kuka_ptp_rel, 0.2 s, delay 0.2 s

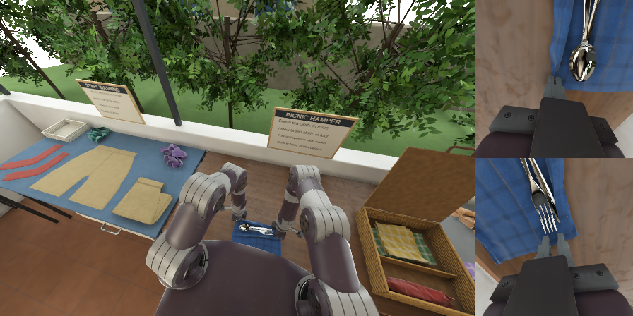R joints -13 76 12 105 1 -14 -74, 342 -123 25, 1 0 -100, 100 -5 1, 16. L joints -15 56 56 65 -1 3 -76, 366 108 13, 0 0 -100, -100 4 0, 2. Torso joints 887. Base. Head 15 48. Camera 19 20 961, 64 17 -74, 26 -97 0

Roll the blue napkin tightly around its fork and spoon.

R: PTP_REL {A1 -0.07, A2 0.11, A3 0.04, A4 -0.09, A5 -0.01, A6 -0.06, A7 0.08}
L: GRIP(0.0)
